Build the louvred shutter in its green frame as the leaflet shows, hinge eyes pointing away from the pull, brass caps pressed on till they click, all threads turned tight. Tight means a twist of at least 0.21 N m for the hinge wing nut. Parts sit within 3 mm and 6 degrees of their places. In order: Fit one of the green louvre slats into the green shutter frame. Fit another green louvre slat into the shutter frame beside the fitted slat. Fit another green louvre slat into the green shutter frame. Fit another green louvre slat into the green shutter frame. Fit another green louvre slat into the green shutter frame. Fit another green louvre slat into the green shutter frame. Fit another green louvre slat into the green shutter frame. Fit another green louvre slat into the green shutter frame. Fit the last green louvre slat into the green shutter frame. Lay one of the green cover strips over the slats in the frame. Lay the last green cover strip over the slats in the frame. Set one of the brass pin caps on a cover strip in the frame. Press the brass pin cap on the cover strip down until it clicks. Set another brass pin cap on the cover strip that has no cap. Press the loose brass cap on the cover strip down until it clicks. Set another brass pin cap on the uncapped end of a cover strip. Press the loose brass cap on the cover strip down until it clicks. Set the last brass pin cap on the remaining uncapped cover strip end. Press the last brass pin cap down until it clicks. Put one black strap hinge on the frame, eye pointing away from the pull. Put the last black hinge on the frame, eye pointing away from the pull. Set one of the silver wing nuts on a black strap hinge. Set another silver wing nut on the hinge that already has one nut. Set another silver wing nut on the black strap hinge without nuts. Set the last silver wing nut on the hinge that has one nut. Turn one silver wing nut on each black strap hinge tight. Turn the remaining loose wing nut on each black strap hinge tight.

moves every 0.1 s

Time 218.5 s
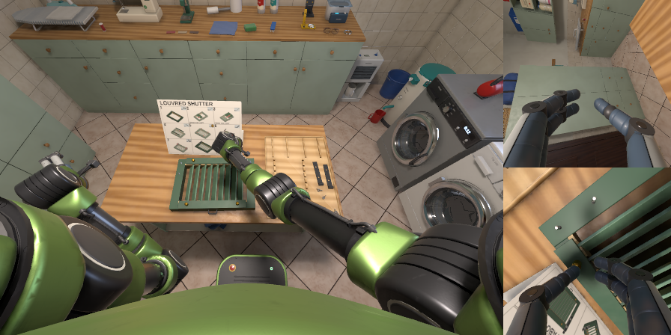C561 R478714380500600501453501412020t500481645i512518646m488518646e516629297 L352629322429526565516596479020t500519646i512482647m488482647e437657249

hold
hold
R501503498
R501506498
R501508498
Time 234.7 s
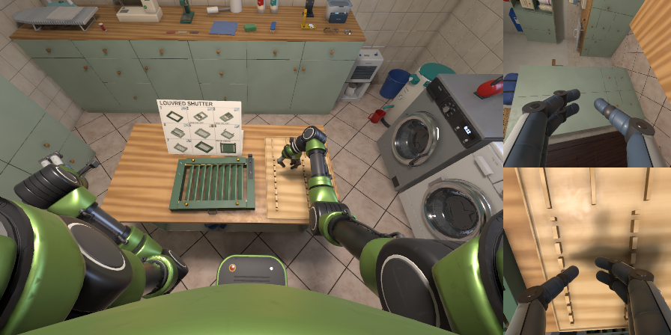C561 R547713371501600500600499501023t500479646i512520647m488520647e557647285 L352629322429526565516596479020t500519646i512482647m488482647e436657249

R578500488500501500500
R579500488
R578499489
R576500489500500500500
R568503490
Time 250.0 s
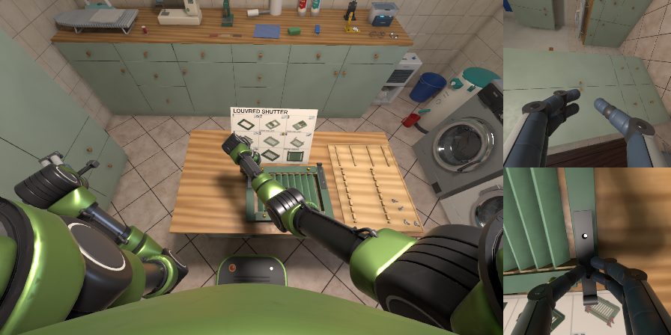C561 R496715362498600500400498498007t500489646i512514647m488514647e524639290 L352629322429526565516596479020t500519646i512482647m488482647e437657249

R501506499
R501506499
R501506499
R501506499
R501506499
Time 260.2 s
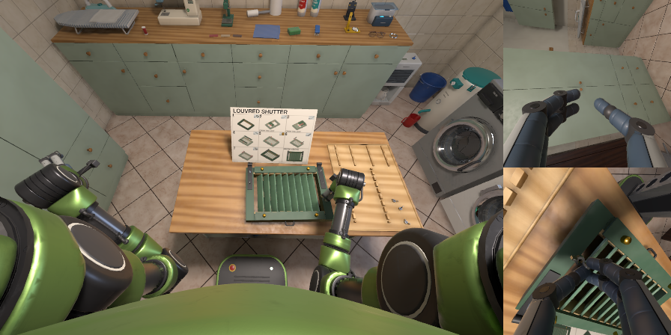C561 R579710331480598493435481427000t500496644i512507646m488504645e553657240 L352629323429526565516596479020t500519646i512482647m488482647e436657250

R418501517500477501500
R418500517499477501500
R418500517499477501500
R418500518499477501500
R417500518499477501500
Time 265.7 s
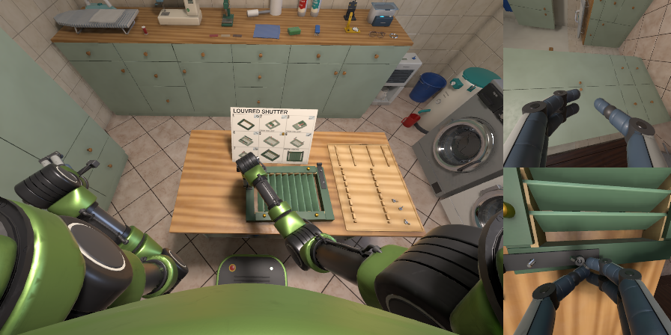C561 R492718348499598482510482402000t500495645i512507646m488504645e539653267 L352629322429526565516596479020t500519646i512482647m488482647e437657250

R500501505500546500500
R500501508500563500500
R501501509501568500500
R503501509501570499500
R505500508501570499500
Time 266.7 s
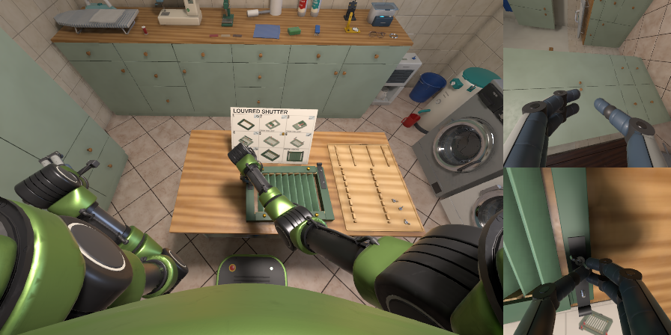C561 R494718354482598503402482496000t500496645i512507646m488504645e531647279 L352629323429526565516596479020t500519646i512482647m488482647e437657250

hold
hold
Rt500503499i500493497
Rt500501500i500498499m500499500
Rt500499500i500501500m500501500
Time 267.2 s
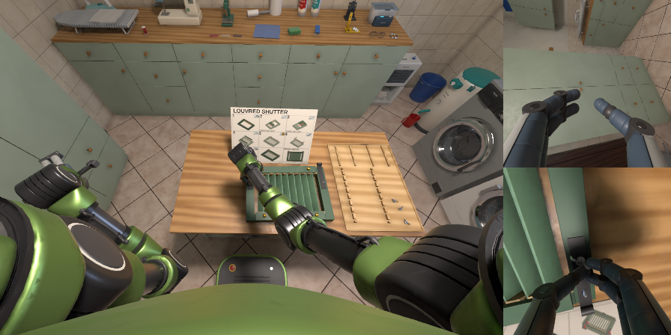C561 R494718354483598503402483500000t500495645i512508646m488505645e531647280 L352629322429526565516596479020t500519646i512482647m488482647e437657250

Rt500498500i500502500m500502500
Rt500496500i500503500m500504500
Rt500495500i500504500m500505500
Rt500491500i500506500m500506500
Rt500491501m500505501
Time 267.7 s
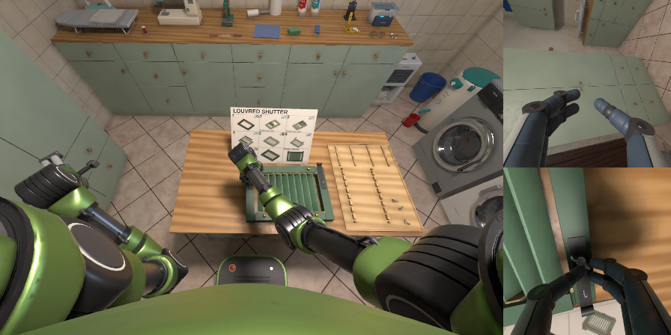C561 R494718354483598503402483500003t500490645i512512646m488509645e531647279 L352629322429526565516596479020t500519646i512482647m488482647e437657249

Ri500502500
Rt500498500i500499500m500502501
R500498499
R500490499t500501500
R503481499t500500501i500501500m500502500
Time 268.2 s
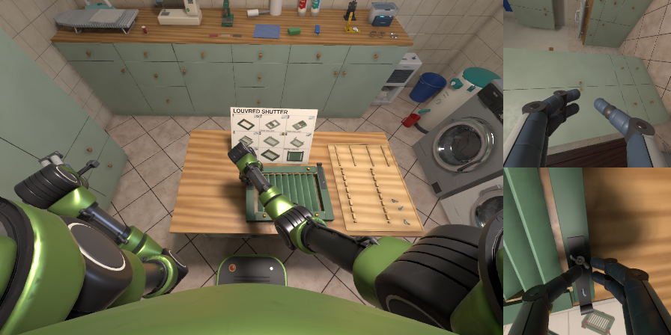C561 R494718354482598503402482500011t500485645i512513646m488513646e531647279 L352629322429526565516596479020t500519646i512482647m488482647e437657249

R514476496
R530476492500501500500
R551484486501502500500
R568492482
R578498479502502500500t500500499
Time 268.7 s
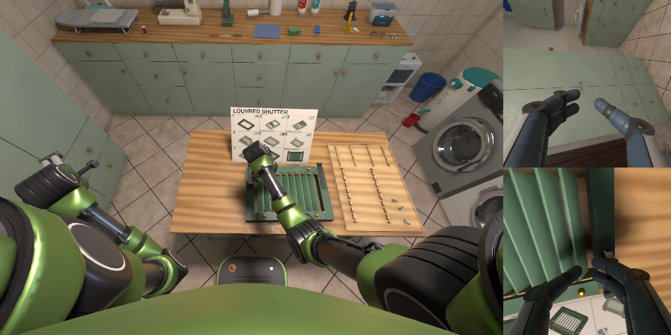C561 R512710350482598504402482501013t500485646i512515646m488514646e540652271 L352629322429526565516596479020t500519646i512482647m488482647e437657249

R581499479502502500500
R581500478502502499500
R581500479501502499500
R581501479501502499500
R581500479502502499500
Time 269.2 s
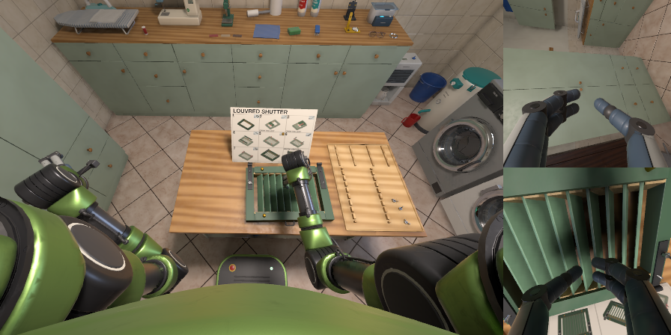C561 R547710342482598507402482504013t500485645i512515646m488514646e552657254 L352629323429526565516596479020t500519646i512482647m488482647e436657250

R581500478502503499500
R581500478
R581501478501502499500
R581501479502502499500
R581501479502502498500
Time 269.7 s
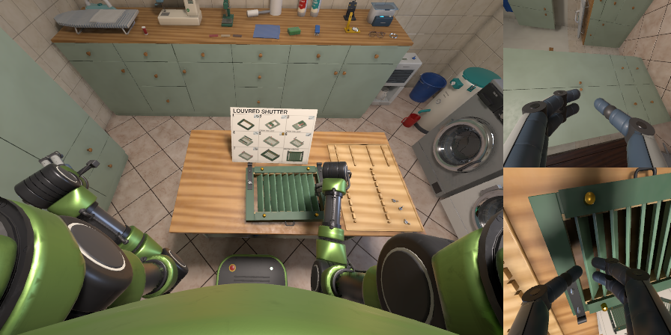C561 R582710333482598510402482507013t500485645i512515646m488514646e554657245 L352629323429526565516596479020t500519646i512482647m488482647e436657250

R581500479502503498500
R582500479
R582500480502502499500
R582500480502502499500
R582500480502503499500
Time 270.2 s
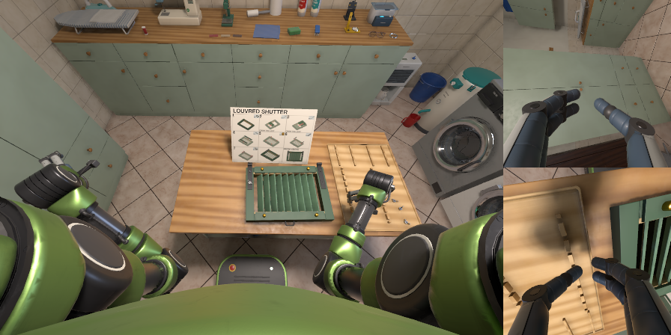C561 R618710324483598513402482509013t500485645i512515646m488514646e557657248 L352629323429526565516596479020t500519646i512482647m488482647e436657250

R582500479
R582500479501502498500
R582500479501502498500
R581500479502502498500
R581500479502502499500
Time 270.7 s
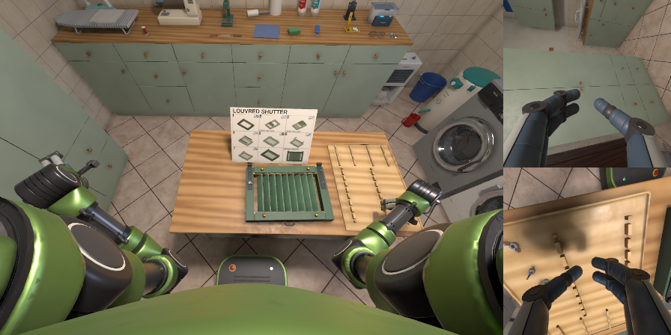C561 R649710316485598515402483512013t500485645i512515646m488514646e572654257 L352629323429526565516596479020t500519646i512482647m488482647e436657250

R580501480502503499500
R572506482
R559513485501502499500
R537519490
R517521495
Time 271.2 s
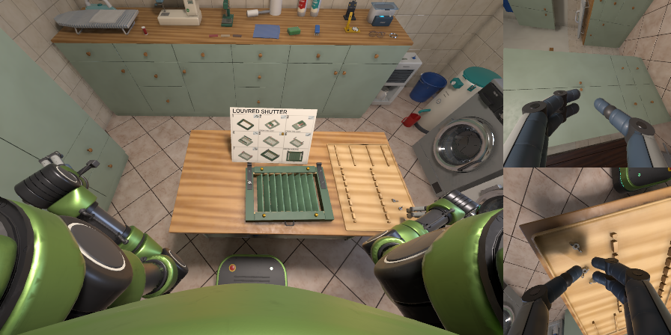C561 R678716309485597518403483514013t500485645i512515646m488514646e592646263 L352629323429526565516596479020t500519646i512482647m488482647e435657250

R504515498
R499507500
hold
hold
hold
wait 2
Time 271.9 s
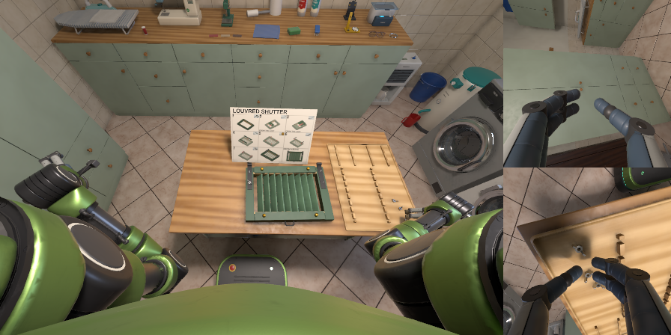C561 R679719309486597518402483514013t500485645i512515646m488514646e594646263 L352629323429526565516596479020t500519646i512482647m488482647e436657250

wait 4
R498499499
hold
R498499499
hold
hold
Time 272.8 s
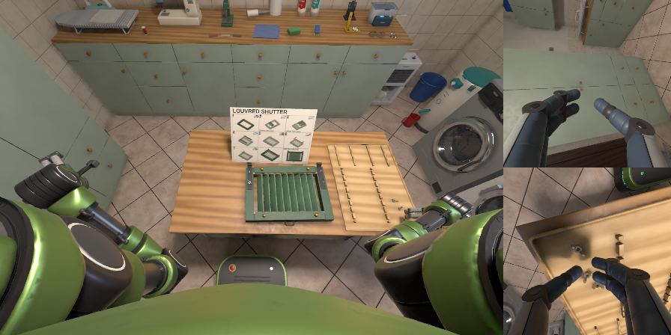C561 R679719309486597518402483514013t500485645i512515646m488514646e594646263 L352629323429526565516596479020t500519646i512482647m488482647e436657250

R499505499
R498511499500499499500
R498517499
R498518499
R499517499
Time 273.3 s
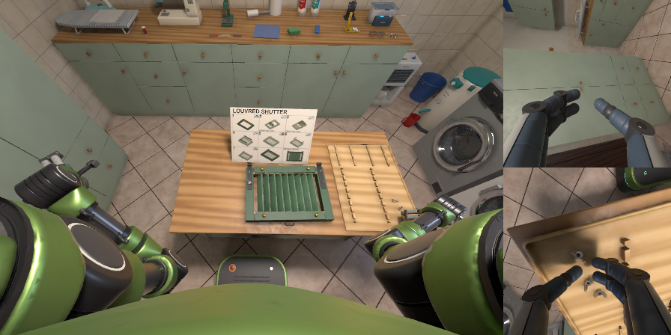C561 R678725309486598517402484514013t500485645i512515646m488514646e594646263 L352629323429526565516596479020t500519646i512482647m488482647e436657250

R499515499
R499510499
hold
hold
Rt500503500i500497500m500496500
Rt500504500i500496500
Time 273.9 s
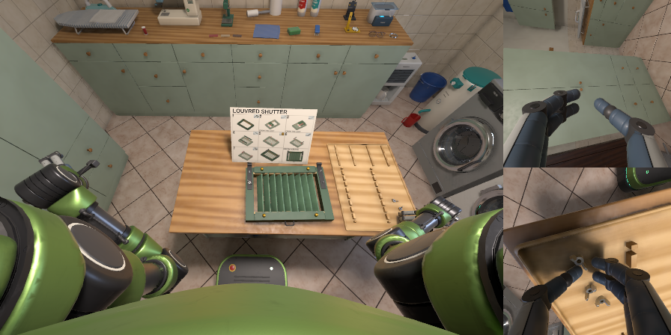C561 R678728309487598518402484514012t500485645i512514646m488514646e595645264 L352629323429526565516596479020t500519646i512482647m488482647e436657250

Rm500496500
Rt500504500i500496500m500495500
Rt500504500i500496500
Rt500504500i500496500m500495500
Rt500504500i500496500m500495500
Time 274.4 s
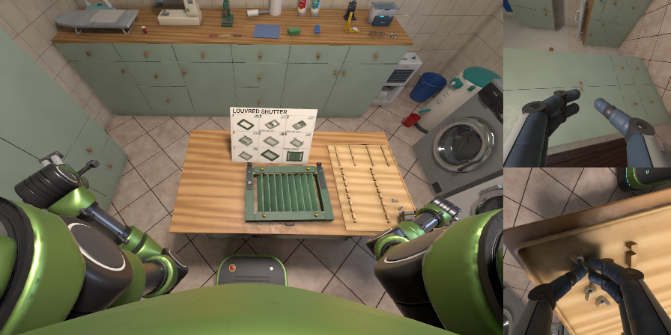C561 R678728309487598518402484514000t500491645i512509646m488508646e595645264 L352629323429526565516596479020t500519646i512482647m488482647e436657250

Rt500504500i500496500
Rt500501500i500499500m500499500
Rt500503498i500497498m500498498
Rt500506496i500495497m500496497
Rt500507496i500494497
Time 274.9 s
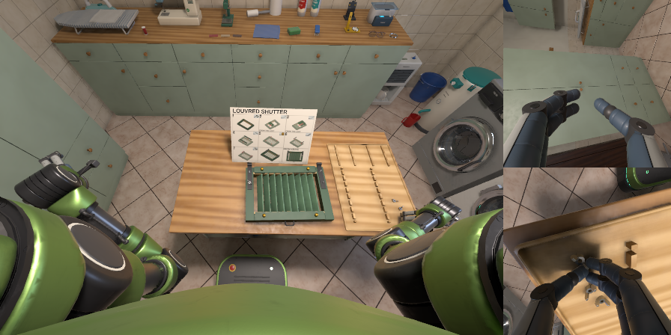C561 R678728309487598517402484514000t500494644i512507646m488504645e595645264 L352629323429526565516596479020t500519646i512482647m488482647e436657250

R500497499m500496498
R500489499t500505498i500494498
R499478499
R497460500500499500500
R491449502500497501500
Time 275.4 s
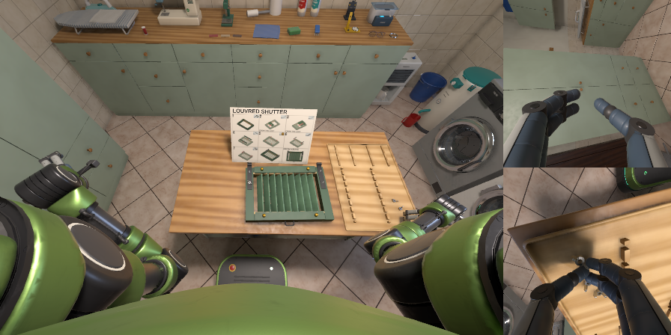C561 R678724309487598517402484514000t500494644i512507646m488503645e593646263 L352629323429526565516596479020t500519646i512482647m488482647e436657250

R469456509500491501500
R444474516500484501500
R424490522499479501500
R418496524499477501500
R417498525499477501500
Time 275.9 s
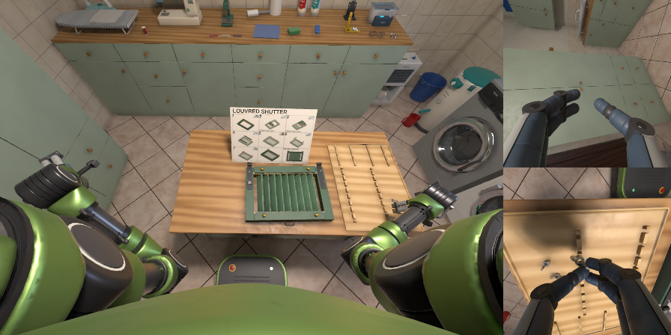C561 R659710315483598514401484495000t500494644i512506646m488503645e576653258 L352629323429526565516596479020t500519646i512482647m488482647e436657250

R417500525499477501500
R417500525499476502500
R417500525499476502500
R418500525499476501500
R417500525499477501500i500494497
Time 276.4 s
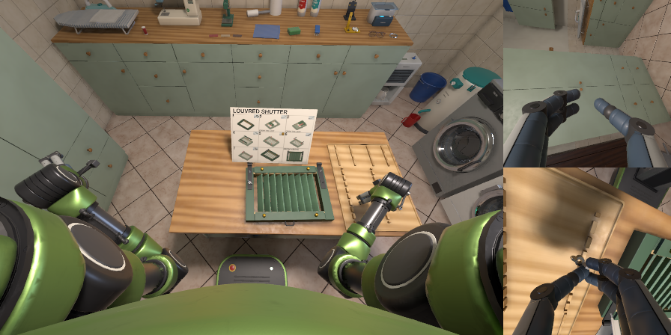C561 R620710327479598504411482458000t500494644i512506646m488503645e560657251 L352629323429526565516596479020t500519646i512482647m488482647e436657250

R417500524499477501500
R417500525499477501500
R418500525500477501500
R418501525499477501500
R418501525499476501500
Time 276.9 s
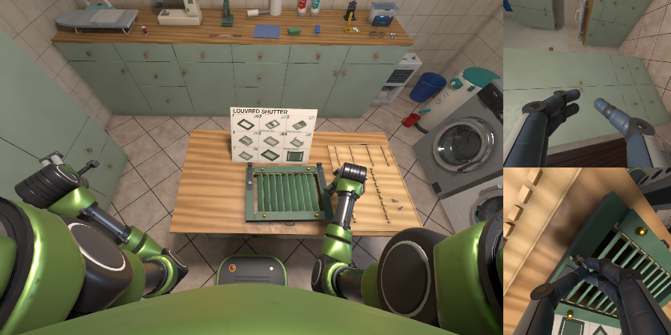C561 R587710336479598495428482433000t500494644i512506646m488503645e555657247 L352629323429526565516596479020t500519646i512482647m488482647e436657250

R417500526499476501500
R417500526499477501500
R417500526499477501500
R416500525499477501500
R416500526499477501500
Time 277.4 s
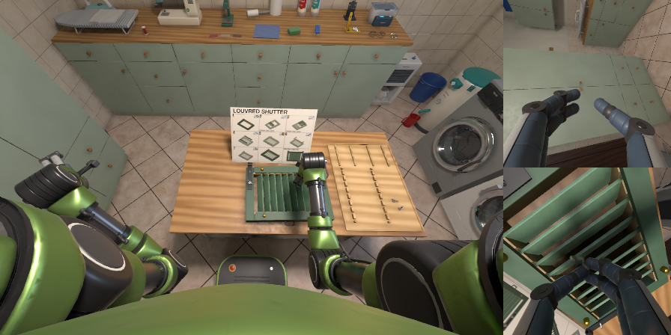C561 R548710348483598485459480411000t500494644i512506646m488503645e553657254 L352629323429526565516596479020t500519646i512482647m488482647e436657250

R416500526500477501500
R417500526500477501500
R417499526500477500500
R417499525499477500500
R422499523499478500500
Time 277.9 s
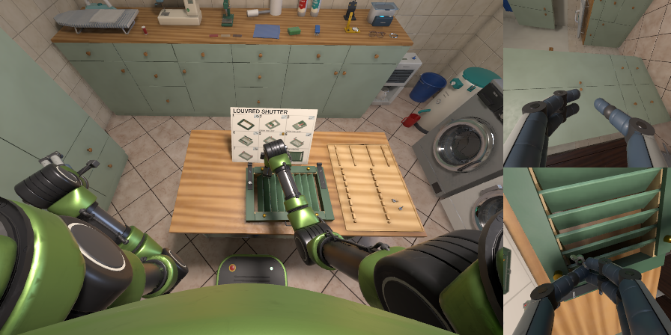C561 R516710358490597480488478403000t500495644i512506646m488503645e544652271 L352629322429526565516596479020t500519646i512482647m488482647e436657250

R431500520500481500500
R451504514500486500500
R471508508500492501500
R488507504500496501500
R496504501
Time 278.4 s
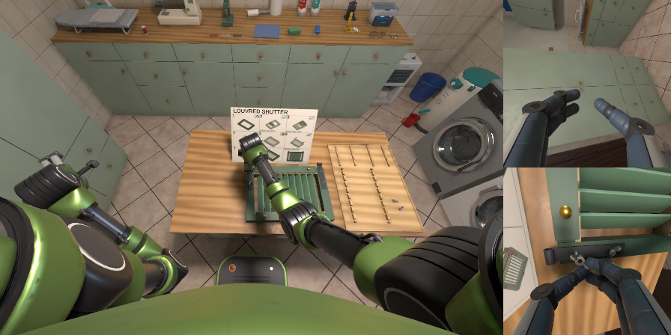C561 R493712364495597476511477403000t500495644i512506646m488503645e535646283 L352629322429526565517596479020t500519646i512482647m488482647e437657249

hold
hold
hold
hold
hold
R502499499
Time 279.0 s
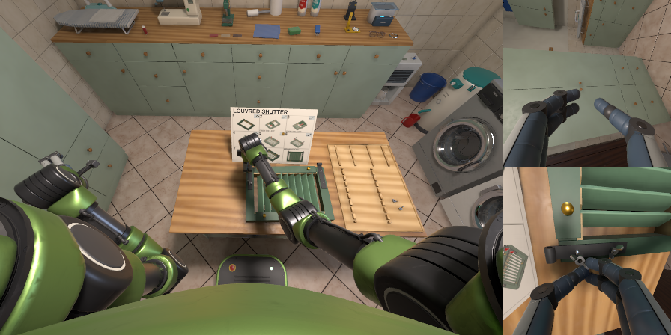C561 R491713365495597477511477403000t500495644i512506646m488503645e534646283 L352629322429526565516596479020t500519646i512482647m488482647e437657249

R503499499
hold
hold
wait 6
R501500499501500499500
R501500499503500498500
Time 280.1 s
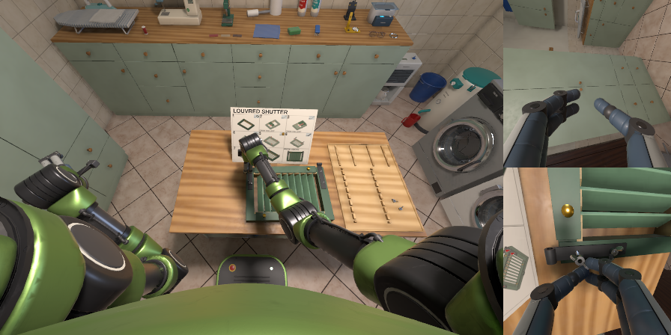C561 R492713365495597477511477403000t500495644i512506646m488503645e534646283 L352629322429526565516596479020t500519646i512482647m488482647e437657249

R501500498504500498500
R501500498505500497500
R501500498505500497500
R501500498505500497500
R501502498504500498500
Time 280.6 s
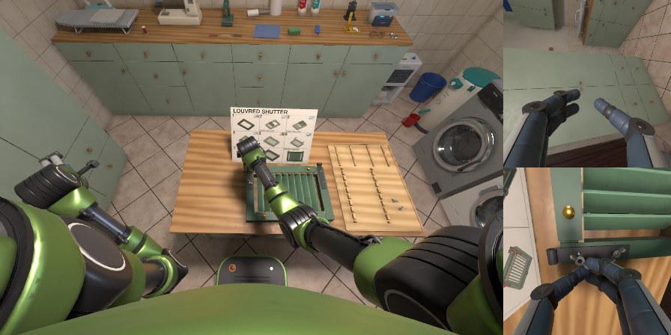C561 R492714365499599484511484402000t500495644i512506646m488503645e534647280 L352629322429526565516596479020t500519646i512482647m488482647e437657249

R500504498
R500505499
R501506499
R501506499
R501507499
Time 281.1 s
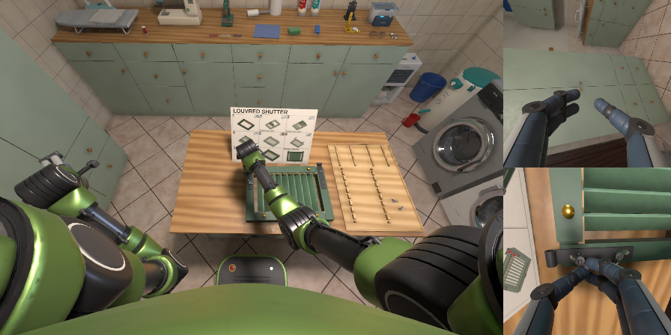C561 R492716364500599485510485402000t500495644i512506646m488503645e534648279 L352629322429526565516596479020t500519646i512482647m488482647e437657249

R501506499
R501505499
R501503499
hold
Rt500504499i500493497
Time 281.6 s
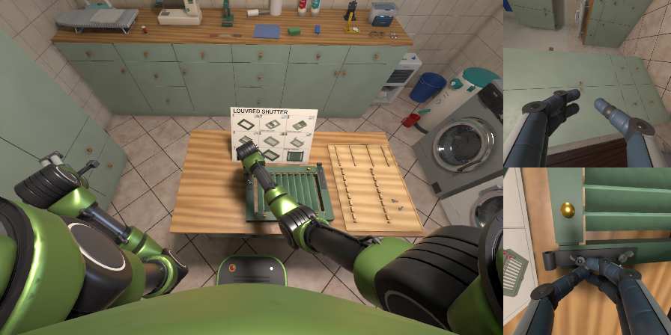C561 R492718365500599486510486402000t500495644i512506645m488503645e534647280 L352629322429526565516596479020t500519646i512482647m488482647e437657250

hold
hold
R500500502500523500500
R499501505500547500500
R500501508500564500500
R501501509500568500500
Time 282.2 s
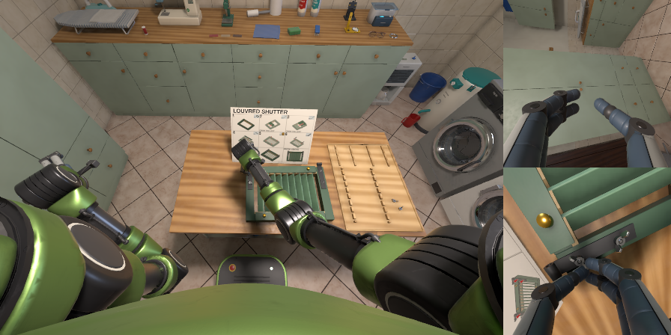C561 R491718366494599486469485406000t500495644i512506645m488503645e531645283 L352629323429526565516596479020t500519646i512482647m488482647e437657250

R503501509501570499500
R505500508501570499500
R507500507500570499500
R508500506500566499500
R507500503500547499500
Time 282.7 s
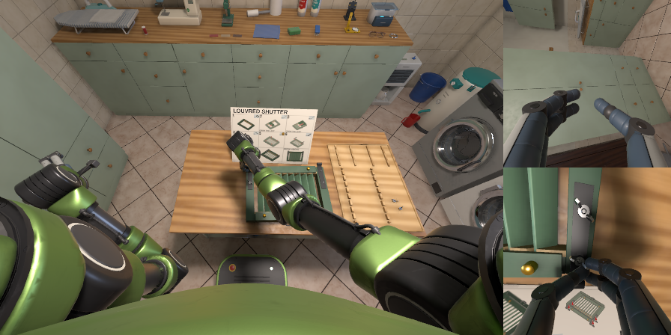C561 R493718370485599500402485487000t500495644i512506645m488503645e525636295 L352629323429526565516596479020t500519646i512482647m488482647e437657250

hold
R503500500
hold
hold
hold
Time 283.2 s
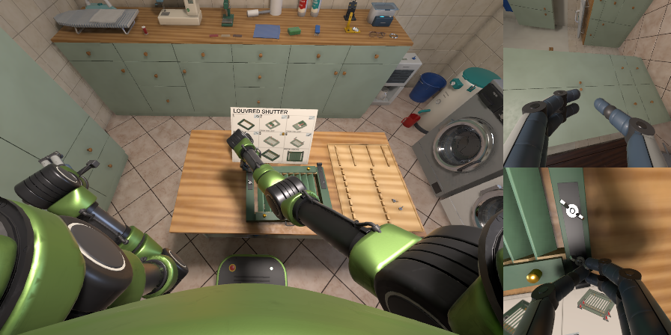C561 R494718371486599502401486500000t500495644i512506645m488503645e524633298 L352629322429526565516596479020t500519646i512482647m488482647e437657250

Rt500503499i500495498m500497499
Rt500501500i500498500m500499500
R501500499500500500500t500499500i500501500m500501500
Rt500498500i500502500m500502500
Rt500496500i500503500m500503500
Rt500495500i500504500m500505500
Rt500492500i500506500m500507500
Rt500492501i500506500m500506501
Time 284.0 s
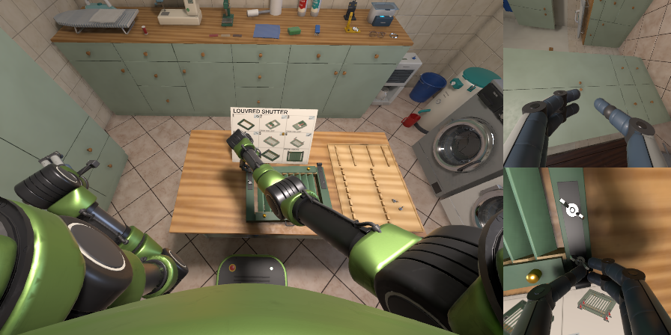C561 R494718370486599502401486500001t500491644i512510646m488507645e524633297 L352629322429526565516596479020t500519646i512482647m488482647e437657249

Rt500496501i500503501m500505501
hold
R501498499
R501490499i500499500
R503482499500502501500t500499500i500501500m500502501
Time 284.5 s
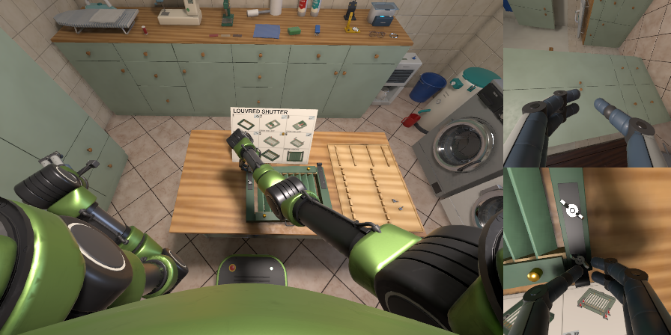C561 R493717370486599502401486500011t500485645i512514647m488513646e524634297 L352629322429526565516596479020t500519646i512482647m488482647e437657249

R514476495501509501500
R530476490503519503500i500501500m500501500
R550483483506532504500
R566492478509543507500
R576498475512550509500
